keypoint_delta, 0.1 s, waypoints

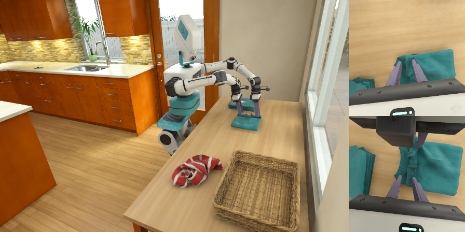R 476 733 1559, 24 97 -7, -44 5 -90, 36. L 589 734 1504, 9 98 -16, -45 -11 -89, 36. Base. Camera 1558, -3 42 91, 100 8 0

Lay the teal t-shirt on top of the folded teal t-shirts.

R500494502502500504498500496 L503492504496498492500501500 B500500500
